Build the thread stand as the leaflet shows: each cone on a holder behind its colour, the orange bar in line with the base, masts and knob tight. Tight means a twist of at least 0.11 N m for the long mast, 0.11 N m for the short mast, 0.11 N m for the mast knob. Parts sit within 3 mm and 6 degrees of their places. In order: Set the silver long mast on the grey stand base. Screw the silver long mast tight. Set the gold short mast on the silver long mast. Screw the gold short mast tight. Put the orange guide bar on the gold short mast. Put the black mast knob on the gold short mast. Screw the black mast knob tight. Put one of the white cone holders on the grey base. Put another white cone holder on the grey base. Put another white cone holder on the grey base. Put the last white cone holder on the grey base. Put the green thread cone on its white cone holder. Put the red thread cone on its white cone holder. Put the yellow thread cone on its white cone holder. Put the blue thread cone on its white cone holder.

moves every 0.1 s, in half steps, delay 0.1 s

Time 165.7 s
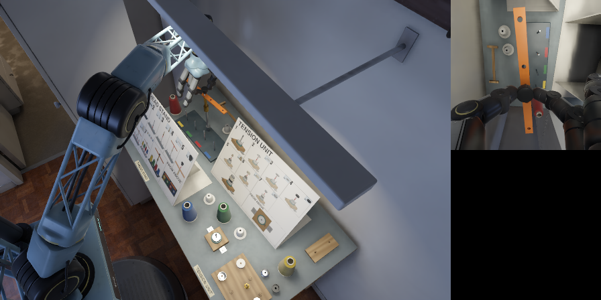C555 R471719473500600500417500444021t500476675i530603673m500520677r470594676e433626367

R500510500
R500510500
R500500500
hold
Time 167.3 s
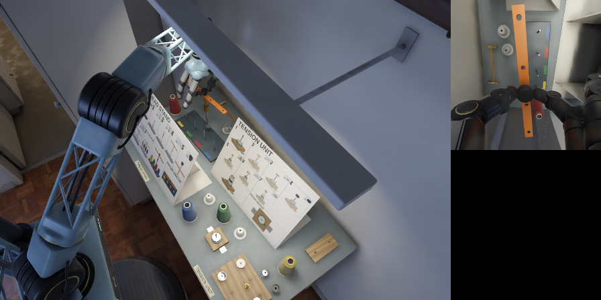C555 R471721473500600500417500444021t500476675i530603673m500520677r470594676e433626367

hold
hold
R500500500
hold
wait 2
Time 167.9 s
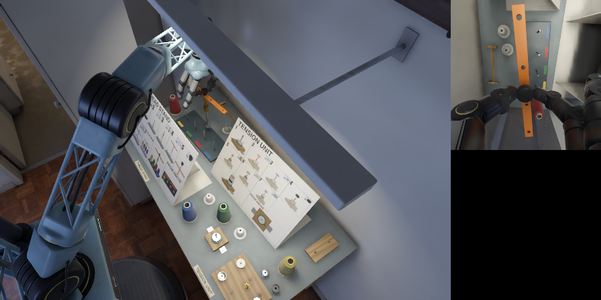C555 R471721473500600500417500444021t500476675i530603673m500520677r470594676e433627367

R501502498500502500500
R501502498500508500500t500516494m500476490
R500502500500540500500t500513496m500480493r500500501
R500504500500572500500t500511497m500483494
R500502500500590500500t500510497m500485495
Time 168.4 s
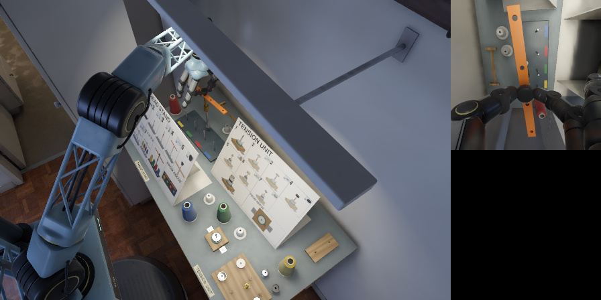C555 R471721473500600500411500454021t500475675i530603673m500520677r470595676e433626368

R500502500500592500500t500509497m500486495
R500504500500592500500t500508498m500488496
R500504500500592500500
R500502500500594500500t500507498m500489497
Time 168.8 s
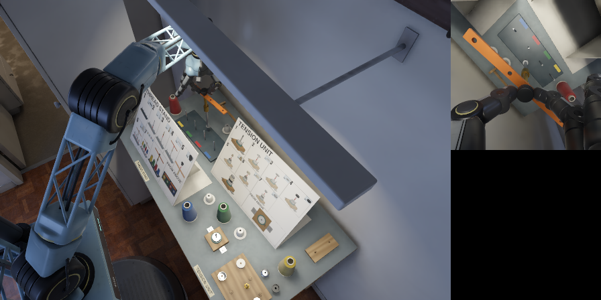C555 R471721474500600500403500526022t500475675i530603673m500520677r470594677e426625371

R500502500500594500500
R500502500500592500500
R500502500500592500500m500490497
R502504501500592500500t500506498
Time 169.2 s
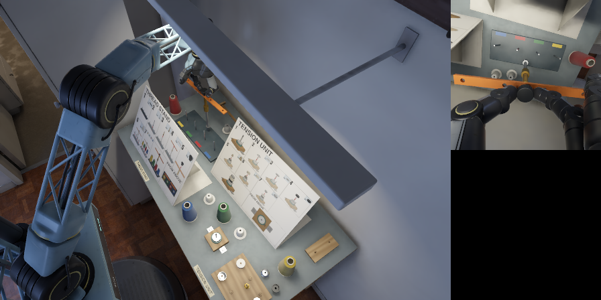C555 R471721474500600500441500581022t500475675i530603673m500521677r470594677e422624373

R503502500500592500500
R500502500500594500500e470500518
R500502500500594500500
R500502500500592500500
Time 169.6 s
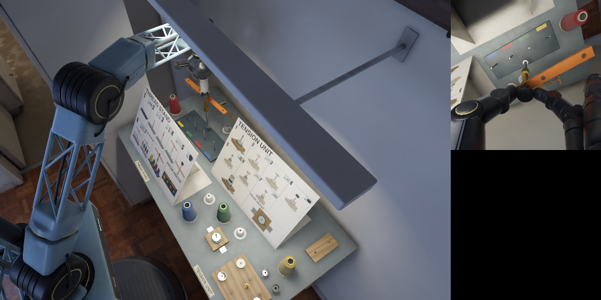C555 R471721474500600500505500600023t500475675i530603673m500521678r470594677e416624376

R503502500500592500500
R500502500500592500500
R500502500500592500500
R500502500500592500500
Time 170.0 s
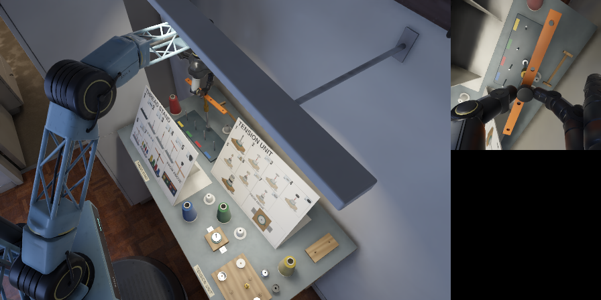C555 R471721474500600500566500575023t500475675i530603673m500521677r470594677e411625379

R500502500500592500500
R500502500500594500500
R500502500500594500500
R501502498502592501500e473506517
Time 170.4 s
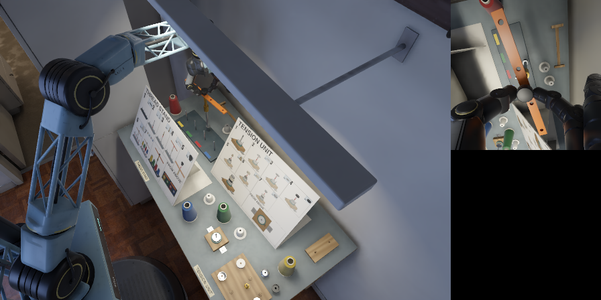C555 R472721474500600500597500525023t500475675i530603673m500521677r470594677e408625381

R501502498502590501500
R500502500500590500500
R500502500500592500500
R500502500500592500500
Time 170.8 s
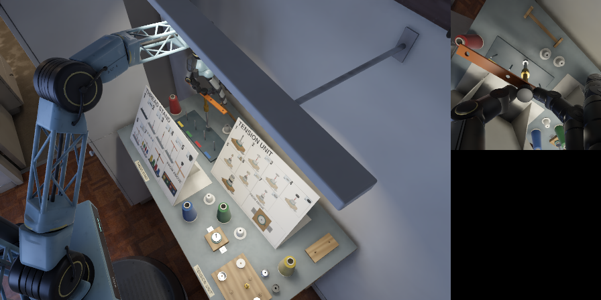C555 R472722473500600500588500452023t500474675i530603673m500520677r470594677e401627385

R500502500500592500500
R500502500500592500500
R500500500500592500500
R500500500500588500500
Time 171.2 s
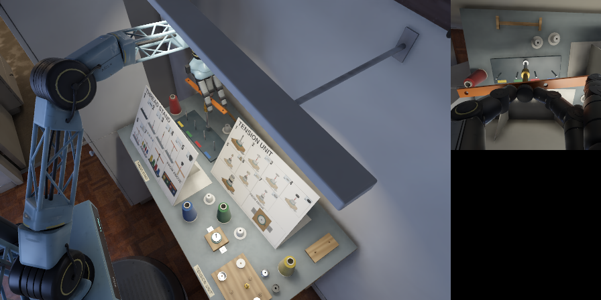C555 R471722473500600500546500411023t500474675i530603673m500520677r470594677e398628387

R500500500500566500500
R501500498500536500500
hold
R500500500500502500500
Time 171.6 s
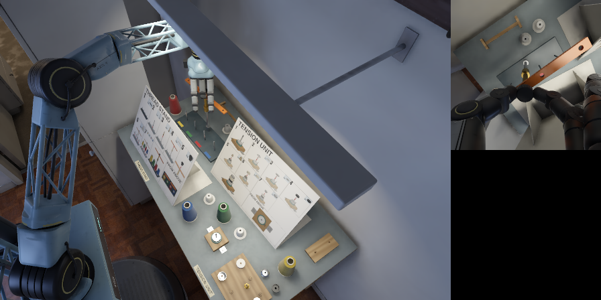C555 R471722473500600500499500400023t500474675i530603673m500520678r470594677e395630390

hold
hold
R503500500500502500500t500506498m500492497
Rt500502499i500502499m500497499
R502500501500498500500t500499500i500501500m500501500
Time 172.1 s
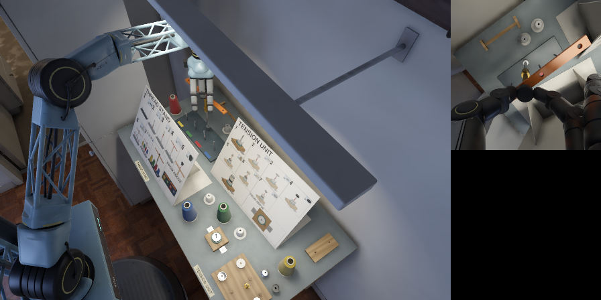C555 R471722473500600500497500400023t500474675i530603673m500521677r470594677e394630390

R502500501501490498500
R500502500501470498500t500499500e501498498
R500500500500448500500t500499500i500499501m500501500
R500500500500428500500t500497500i500501499m500503500r500504498
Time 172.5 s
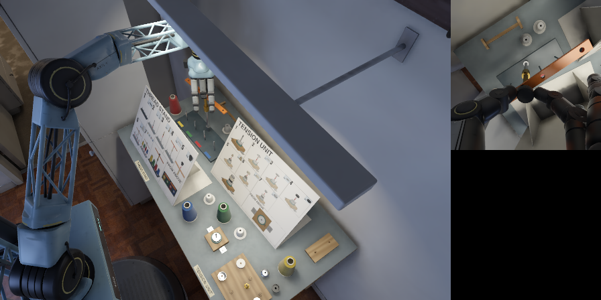C555 R471722473500600500512500401026t500473675i530604673m500523678r470594677e395630389

R501500498500414500500t500496500i500502499m500504500
R498500499500408500500t500497500m500503500
R500498500500406500500t500499500i500510493m500503500r500513493
R500498500499406502500i500509493r500517490
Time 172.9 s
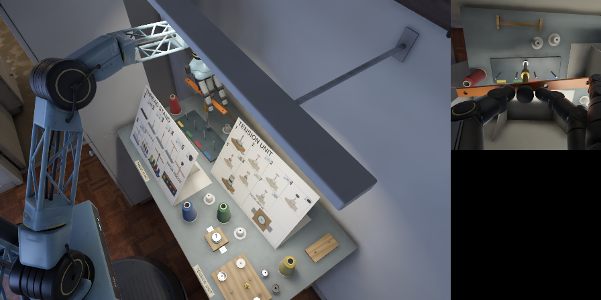C555 R471722473500600500562500421033t500470675i530606672m500526678r470598675e399628386

R500500500499408502500i500514489r500516490
R500500500500408500500i500514489r500515489
R501500498500406500500r500511491e519492487
R501498498500406500500i500506495r500508493
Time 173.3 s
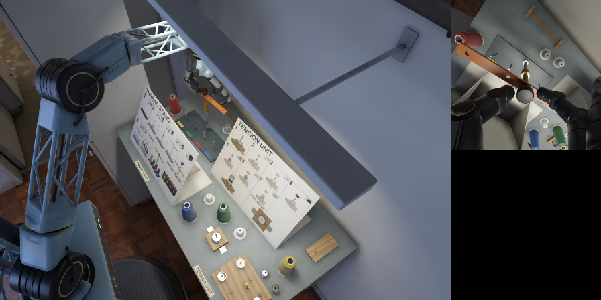C555 R471722474500600500599500487035t500470675i530617664m500528678r470618663e405626383

R500500500500408500500i500505496r500505496
R500500500500408500500i500505496
R500500500500408500500
R500500500499408502500i500504496
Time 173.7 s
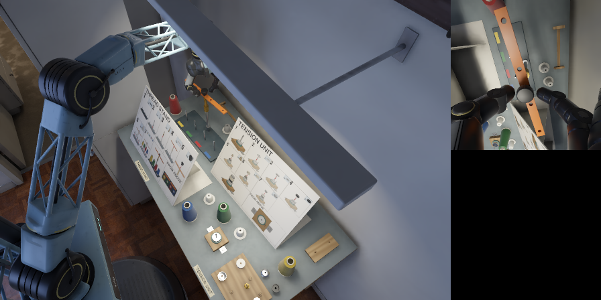C555 R471722474500600500589500546035t500470675i530621660m500528678r470625657e409625380

R500500500499408502500i500502498
R500498500500406500500
R501498498500406500500e517498487
R500500497500408500500
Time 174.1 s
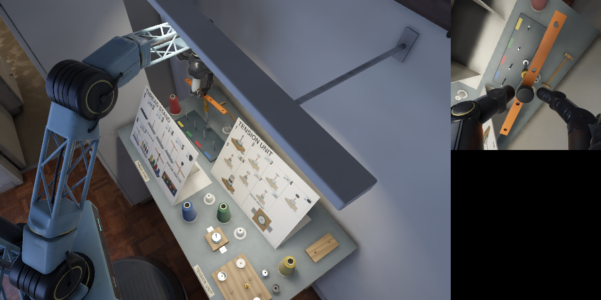C555 R471722474500600499539500592035t500470675i530624657m500528678r470625657e415625377

R498500499500408500500
R500500500500408500500
R500500500500408500500
R500500500499408502500
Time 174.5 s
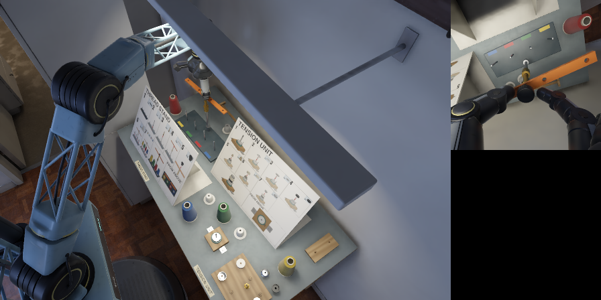C555 R471722474501600500464500593035t500470675i530625657m500528678r470625657e420624374

R500498497499408502500
R501500498500406500500
R500500500500406500500
R500500500500408500500
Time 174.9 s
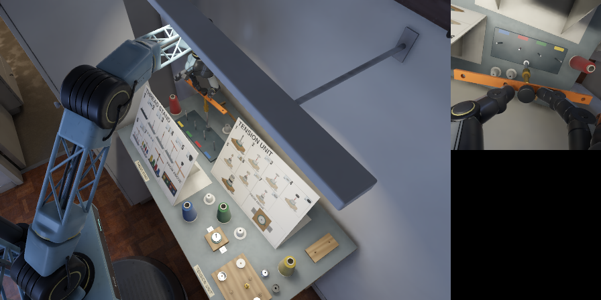C555 R471722474500600500417500556035t500470675i530625657m500528678r470625657e424625372

R500500500500408500500
R498500499500408500500
R500502500500408500500e520504490
R501502498500408500500
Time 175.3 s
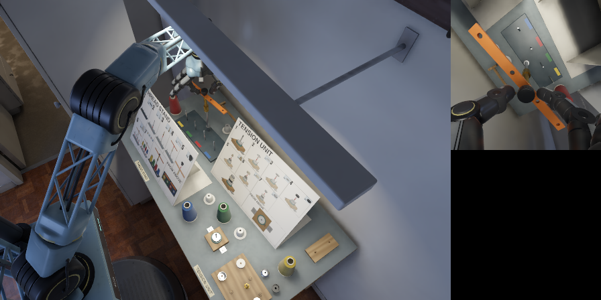C555 R471722474501600500400501491035t500470675i530625657m500528678r470625657e430626369

R500500500500414500500
R501498498500442500500
R500498500500472500500t500501500m500498500
R498500499500494500500t500504500m500495500
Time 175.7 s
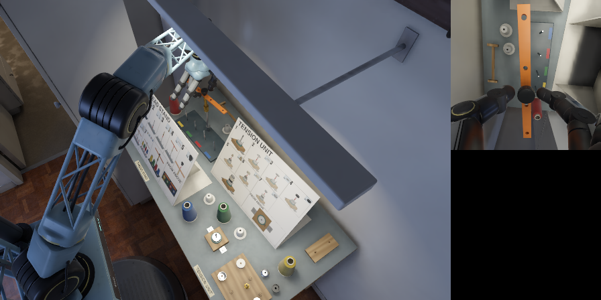C555 R472722474501600500422501437035t500470675i530625657m500528678r470625657e434627367

R500500500500504500500
R501500498t500504500m500495500
R500500500500514500500t500501500m500499500
R500500500500546500500t500503499i500498502m500493498r500499501
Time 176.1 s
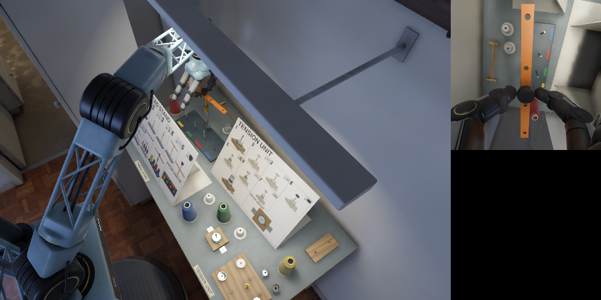C555 R471722474501600500423501437026t500474675i530625657m500523678r470625657e434627367

R500498500500576500500t500508498i500493506m500486495r500495504
R500498500500590500500t500511496m500480492r500491508
R500498500500594500500i500492506m500482493
R500498500500594500500t500510497i500492506m500483494r500492506
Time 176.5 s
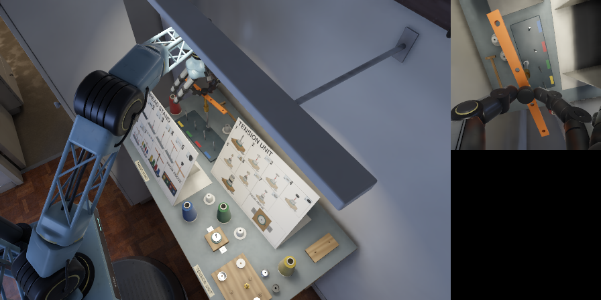C555 R471722473500600500401500487022t500476675i530619662m500521677r470619662e429626369

R500498500500592500500i500492506r500492506
R500498500500592500500t500509498i500492505m500484495r500492506
R502498501501592498500i500492505m500485495r500492505
R502498501501592498500t500508498i500492505m500486495r500496503
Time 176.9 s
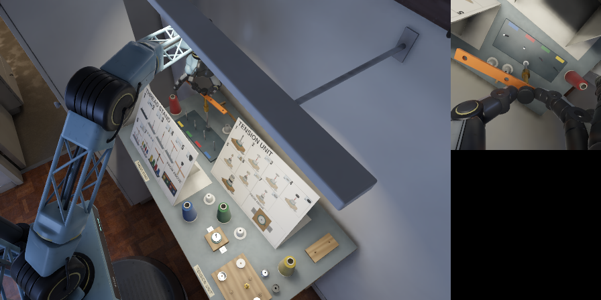C555 R471722474500600500415500553022t500476675i530609669m500521678r470610669e424625372

R500498500500592500500t500507498i500492505m500487496
R503498500500594500500t500506498i500492504m500488496r500498501e471498516
R503498500500594500500t500505498m500490496r500500499
R500498500500592500500i500496502m500490497
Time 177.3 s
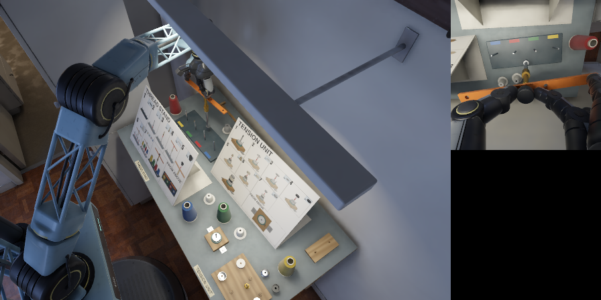C555 R471722474500600499460501592023t500476675i530601674m500522678r470607671e420624374

R501498498500592500500t500504498i500496502m500491497
R501498498501592498500
R501498498501594498500t500505499
R501498498500594500500t500506498i500499500m500490496
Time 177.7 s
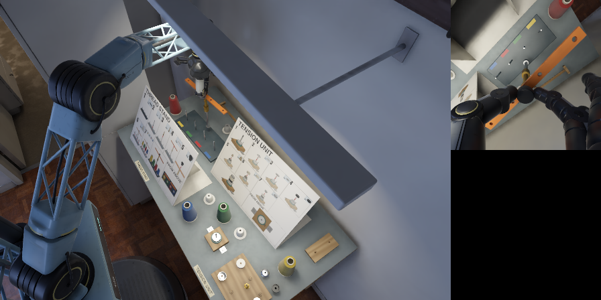C555 R471722474500600499527501596023t500475675i530596676m500521678r470602674e415624377

R501498498500592500500t500507498m500489496
R501498498500592500500
R501498498500592500500e472506514
R501498498500592500500
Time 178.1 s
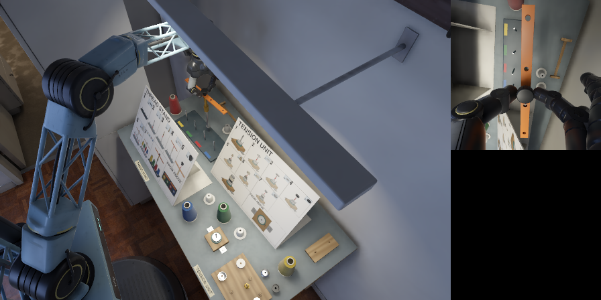C555 R471722474500600499582501557023t500475675i530594676m500521678r470602674e411625380

R501498498500592500500
R501498498501594498500
R500496497501594498500
R498496499500592500500
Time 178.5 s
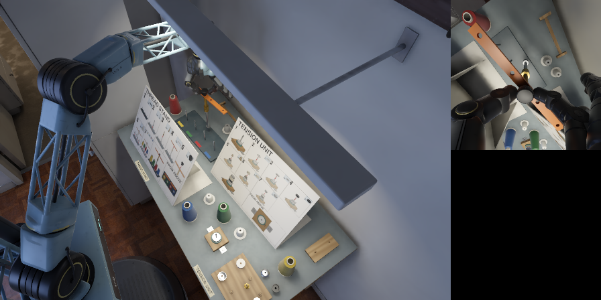C555 R472722474500600500600500492023t500475675i530595676m500521678r470602674e405626383

R501498498500592500500
R500498500500592500500
R498496499500592500500e470510518
R500498500500594500500
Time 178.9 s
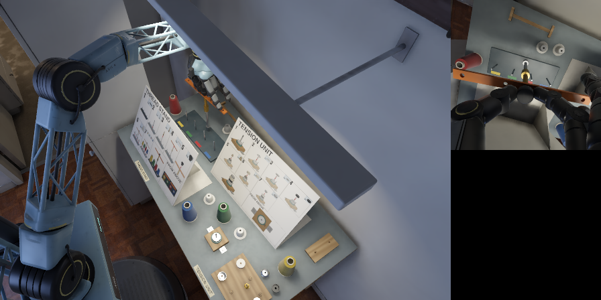C555 R471722474499600500566500425023t500475675i530595676m500521678r470602674e399628387

R497496500501594498500
R498496499501588498500
R500496500500562500500
R500498500500532500500
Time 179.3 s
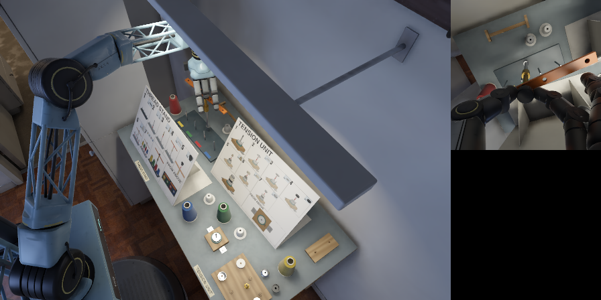C555 R471722473500600500507500400023t500475675i530595676m500521678r470602674e394630390

R501498498500512500500m500490497
Rt500506498
hold
Rm500490497
